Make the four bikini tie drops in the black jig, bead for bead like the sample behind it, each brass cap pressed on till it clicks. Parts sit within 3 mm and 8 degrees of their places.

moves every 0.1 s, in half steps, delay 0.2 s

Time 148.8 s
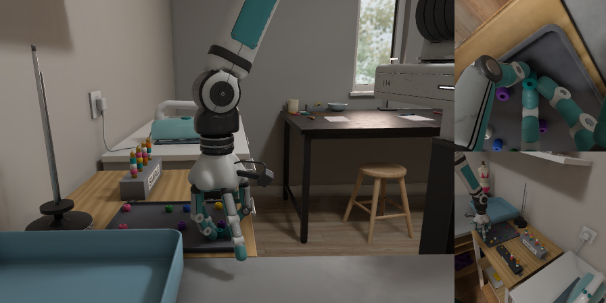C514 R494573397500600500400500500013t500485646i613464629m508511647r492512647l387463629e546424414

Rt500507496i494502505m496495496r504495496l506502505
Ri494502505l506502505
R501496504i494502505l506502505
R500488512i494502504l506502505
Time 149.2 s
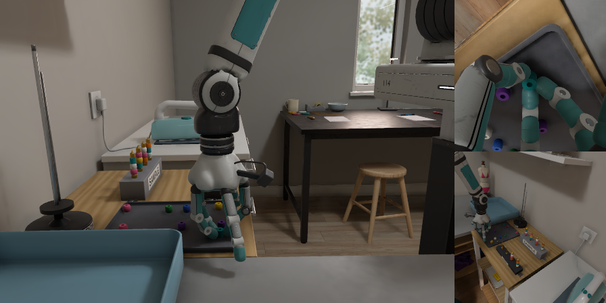C514 R494573397500600500400500500010t500486645i606465634m507510645r492511645l393465634e546424414

R499474526i494502504l506502504
R497448548i494502504
R495426570i493502504m497495498l503501502
R491416590i493502504l504502503
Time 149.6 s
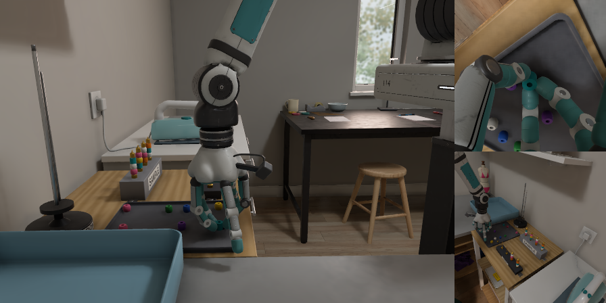C514 R494570399500600500400500500010t500487645i600467639m507510645r492511645l399467639e547422416

R490420604i493502504m497495497l504502503
R491438610i495502503l502501501
R491460610
R489480610
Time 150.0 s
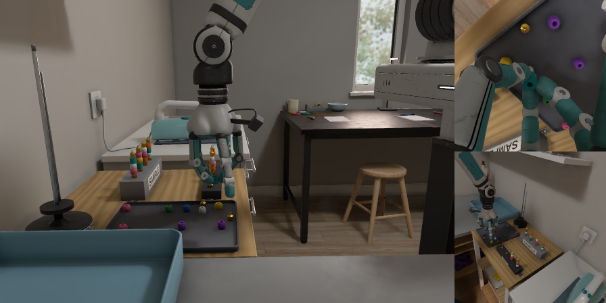C514 R492554417500600500400500500010t500487645i592470643m508510646r492511645l404469642e554411428

R489492610r503495498l501500501
R491498610l503501501
R491498608l502500501
R492498596r504495497l500500499
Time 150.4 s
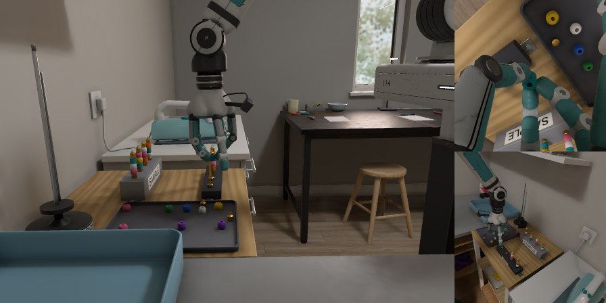C514 R489548444500600499400500499010t500487645i589471645m508510646r492511646l404469643e556409440

R493500578l501500500
R498498555
R500498533l504501502
R501498515
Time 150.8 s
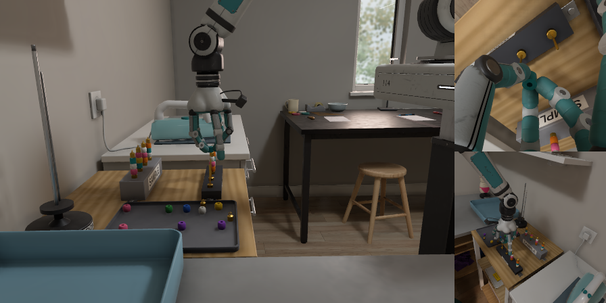C514 R487549463500600499400500500010t500487645i589471645m508510646r492511646l407470643e555411449

hold
hold
hold
hold
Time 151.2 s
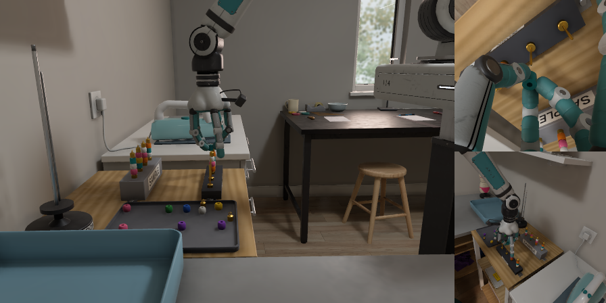C514 R487548466500600500400500499010t500487645i589471645m508510646r492511646l410471645e555411451

hold
R502498498
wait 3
R502510498
R502520498
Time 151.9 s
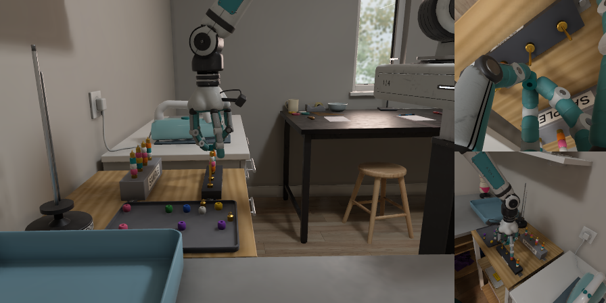C514 R487548466500600500400500500010t500487645i589471645m508510646r492511646l410471645e555411451

R500522500
R500518500
R502516500
R504516501
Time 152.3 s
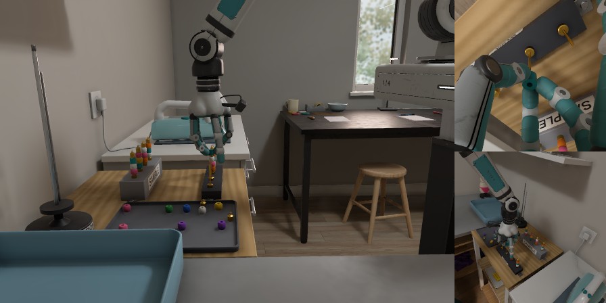C514 R487551466500600500400500500010t500487645i589471645m508510646r492511646l410471645e553413451

R502522500
R502528500
R502530500
R502530500
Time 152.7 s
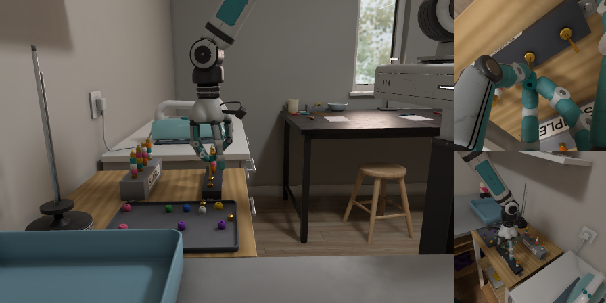C514 R487556466500600500400500500010t500487645i589471645m508510646r492511646l410471645e551415452

R502530500
R502528500t500505497m498497498r504496497
R502518500t500502499m499499499r501499499
R502508500t500499500m500501500r499500500
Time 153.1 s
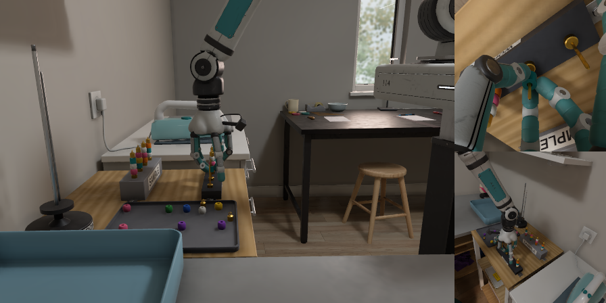C514 R487563466500600500400500500010t500487645i589471645m508510646r492511646l410471645e547420453

R502502500r499500500
R502500500t500499500m501500500r499501500
Rt500499500m501501500
Rt500498500m502502500r499502500
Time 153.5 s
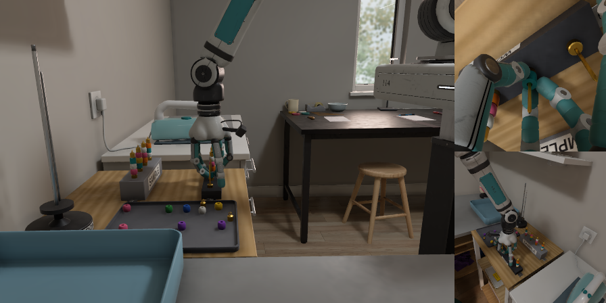C514 R487566466500600500400500500013t500485646i589471645m508512646r491512646l410471645e546421453

Rt500500499m500501500r500501500
R502486500t500497500i510497495m502503500r498503500l490497495
R502468500500502500500t500497501i513496492m502503500r498503500l487496492
R503446494500508500500t500497501i516495489r498503500l484495489
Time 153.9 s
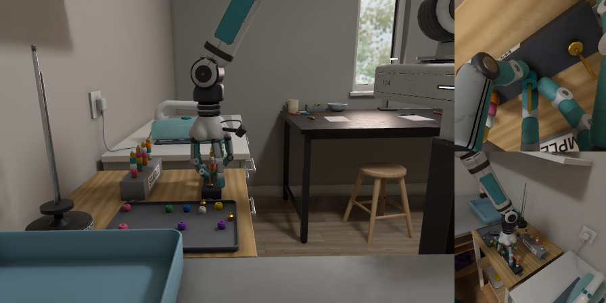C514 R487566466500600500400500500016t500484645i589471645m509513646r491513646l410471645e546421453

R503434484500518500500t500498501i514495489m502502501l486496490
R506446469500536500500i510496492l490497492
R509470455500554500500i507498495l494498495
R509488443500568500500l497499497
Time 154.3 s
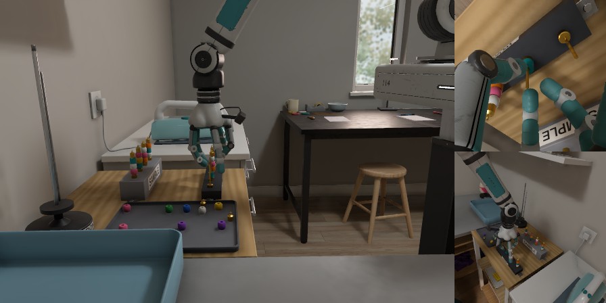C514 R487556464500600500400500506023t500481646i606466635m511516646r489516646l394466635e551415451

R510496437500576500500i501500499
R513498435498580500500i500500499
R513498435498580500500i502499498
R511498435500580500500
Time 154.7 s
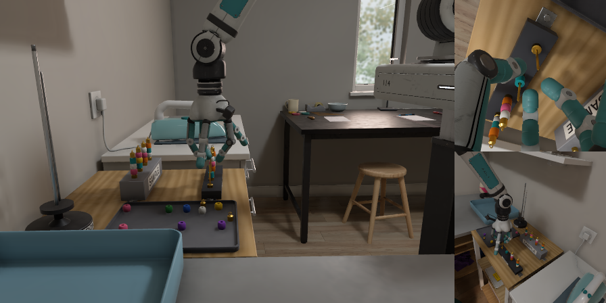C514 R488553454500600500411500546024t500480647i612464630m512516647r488516646l388464630e554411445

R511500433500580500500
R512508439500576500500
R511520445498568500500
R508530461498552502500
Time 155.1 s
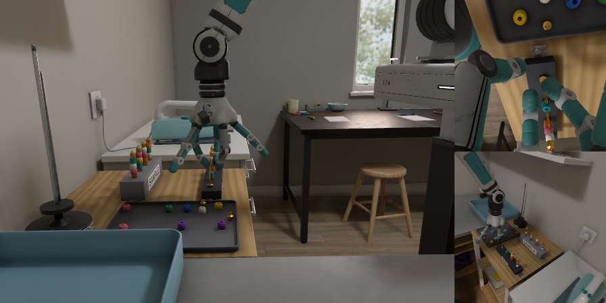C514 R491553438500600501459500591024t500480647i612464630m512516647r488516646l388464629e554410438

R505530476500532502500
R504520489500516500500
hold
hold
